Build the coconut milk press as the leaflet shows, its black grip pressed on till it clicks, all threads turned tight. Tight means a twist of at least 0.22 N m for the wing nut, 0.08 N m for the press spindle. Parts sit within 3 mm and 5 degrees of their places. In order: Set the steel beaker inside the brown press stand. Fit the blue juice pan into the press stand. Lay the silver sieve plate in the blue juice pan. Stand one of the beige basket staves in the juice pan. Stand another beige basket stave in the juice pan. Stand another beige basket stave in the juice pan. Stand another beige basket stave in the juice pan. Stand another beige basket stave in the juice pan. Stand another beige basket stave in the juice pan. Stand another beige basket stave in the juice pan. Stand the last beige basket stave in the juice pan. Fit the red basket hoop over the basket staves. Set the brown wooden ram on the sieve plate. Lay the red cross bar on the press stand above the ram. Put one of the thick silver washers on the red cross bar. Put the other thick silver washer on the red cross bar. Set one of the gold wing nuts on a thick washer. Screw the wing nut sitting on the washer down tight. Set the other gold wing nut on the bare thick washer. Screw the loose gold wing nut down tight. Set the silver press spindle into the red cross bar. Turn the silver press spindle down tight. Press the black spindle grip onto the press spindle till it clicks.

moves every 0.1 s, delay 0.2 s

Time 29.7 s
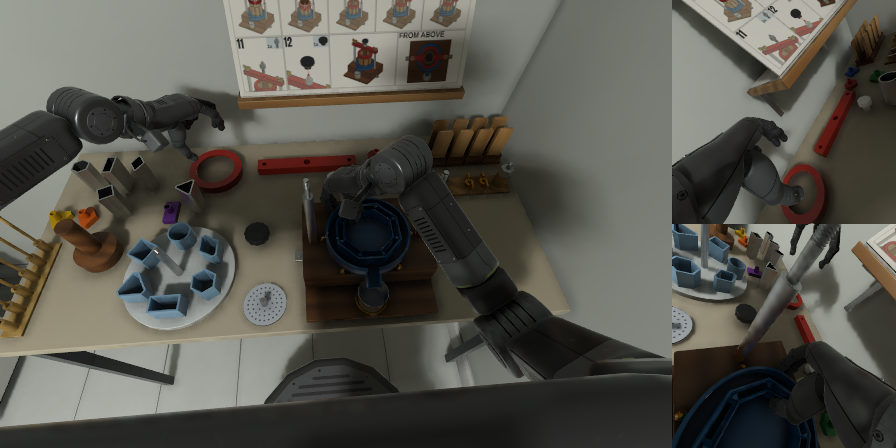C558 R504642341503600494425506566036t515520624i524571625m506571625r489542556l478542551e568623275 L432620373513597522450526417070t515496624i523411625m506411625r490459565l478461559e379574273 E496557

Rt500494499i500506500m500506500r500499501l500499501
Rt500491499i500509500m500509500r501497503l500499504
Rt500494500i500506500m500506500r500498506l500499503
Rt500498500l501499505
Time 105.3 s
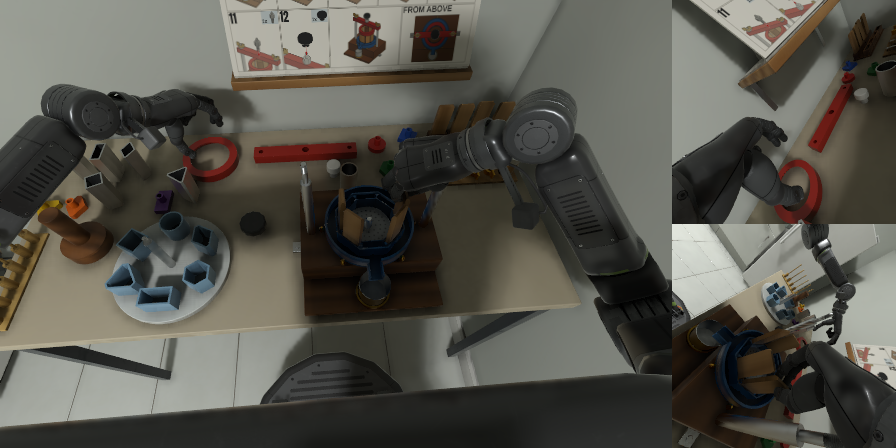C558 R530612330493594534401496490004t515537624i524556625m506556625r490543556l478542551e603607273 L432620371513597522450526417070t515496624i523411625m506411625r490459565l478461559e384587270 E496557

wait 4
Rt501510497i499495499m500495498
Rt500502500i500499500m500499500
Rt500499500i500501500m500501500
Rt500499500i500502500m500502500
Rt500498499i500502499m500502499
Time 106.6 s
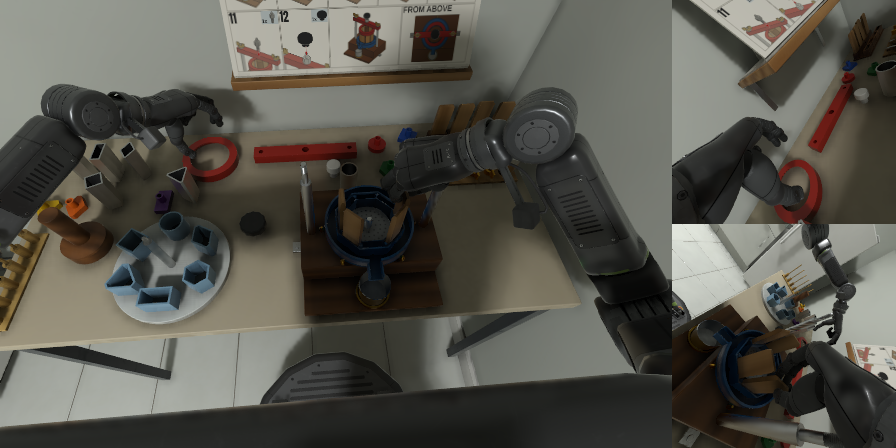C559 R530612329493594533401496490010t514534624i524559625m507559625r490543556l478542551e603607273 L432620371513597522450525417070t515496624i523411625m506411625r490459565l478461559e384587269 E496557

Ri499501500r500499505l500499503
Rt501500500r500499504l501499505
Rr500501505
Rr500499505l500500503
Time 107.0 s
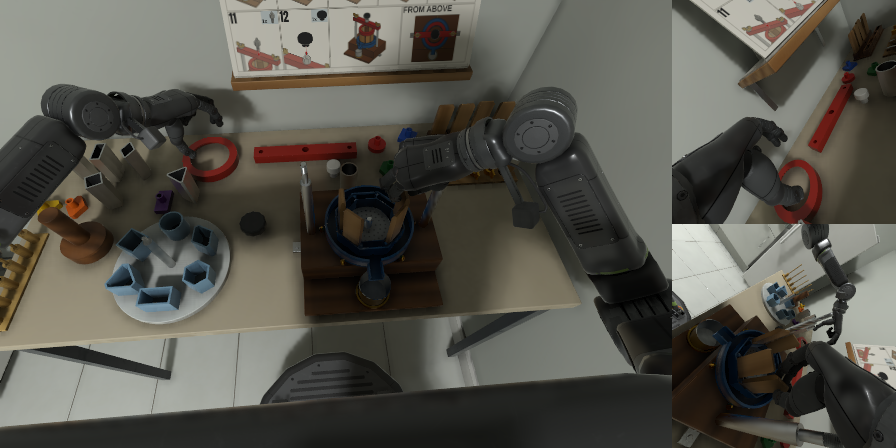C559 R530612330493594533401496490013t514533624i524560625m507561625r490541560l478540554e603607273 L432620371513597522450526417070t515496624i523411625m506411625r490459565l478461559e384587269 E496557

Rl500500502
R500492499r500500502
R500484499501501500500t500498500i500502500m500502500r500500501
R500483500502504500500r500500501l501500501
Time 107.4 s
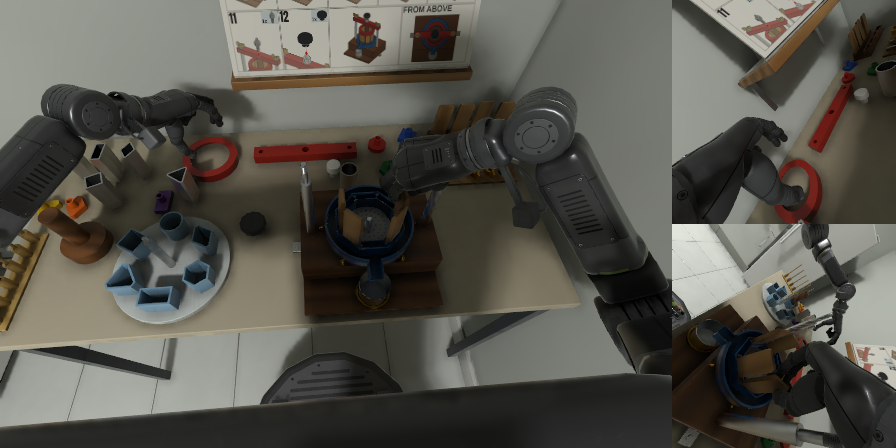C559 R530612330493594533401496490013t515533624i523561625m507561625r490540565l478540558e603607273 L432620371513597522450526417070t515496624i523411625m506411625r490459565l478461559e384587269 E496557

R500488500504507500500t500498500
R498494502505511500500
R496497506505514500500l500499501
R495497511504516500500
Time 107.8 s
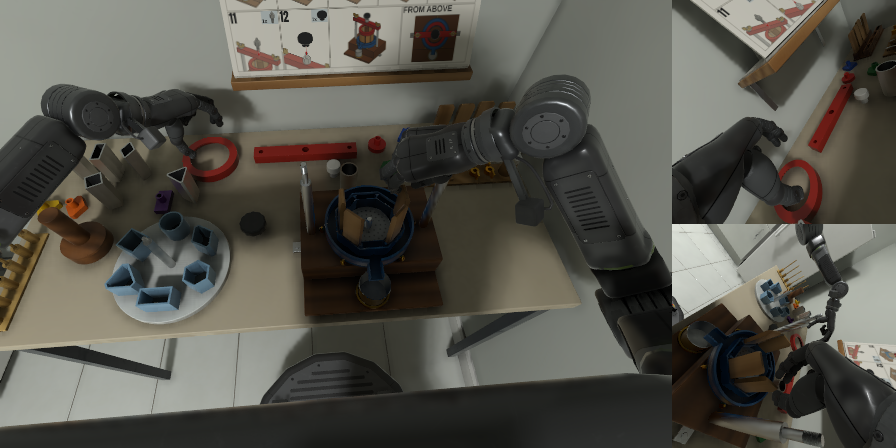C559 R530607330495593537400496497017t515531624i523562625m507563625r490540566l479540559e603606275 L432620371513597522450525417070t515496624i523411625m506411625r490459565l478461559e384587269 E496557

R495496516504517499500
R496494520503517499500
R498493523501518500500
R503489525500519500500
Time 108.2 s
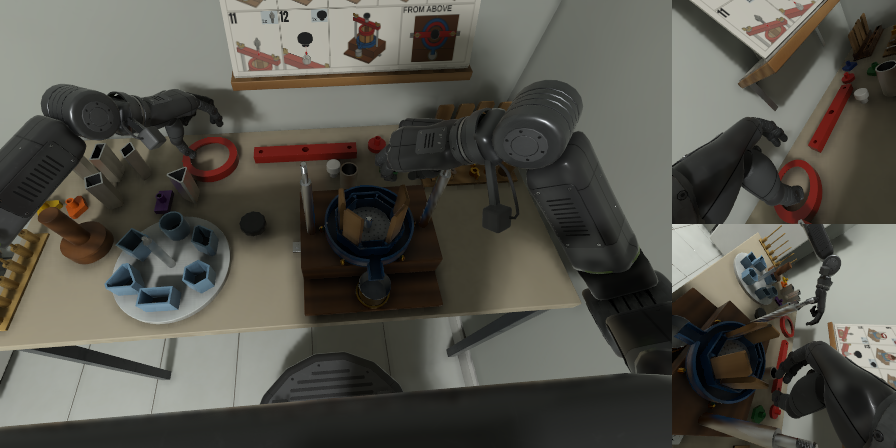C559 R529606335505591542402497518017t515531624i523563625m507563625r490540566l479539560e601607276 L432620371513597522450525417070t515496624i523411625m506411625r490459565l478461559e384587269 E496557

R509486526499520500500
R517483526498520500500
R523482526497520500500e491490518
R531481527497520500500
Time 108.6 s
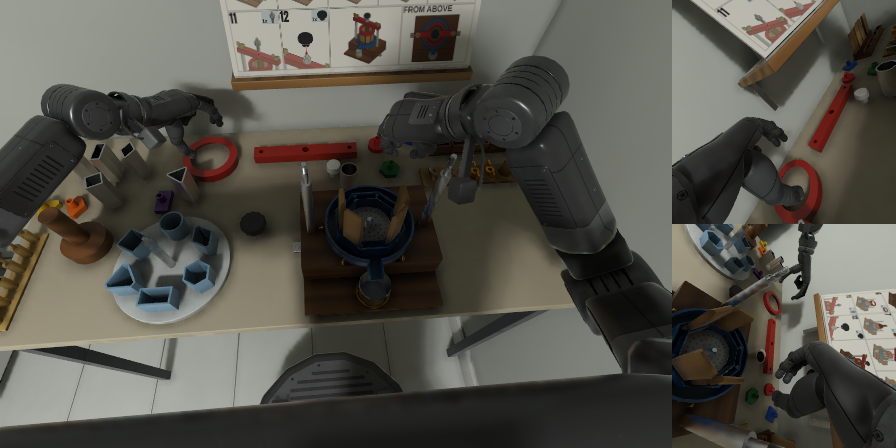C559 R531601345515591539410497543017t515531624i523563625m507563625r490540566l479539560e595606283 L432620371513597522450525417070t515496624i523411625m506411625r490459565l478461559e384587269 E496557

R537480528496520500500
R544482528496520500500
R549484529496520501500
R550490529496518501500
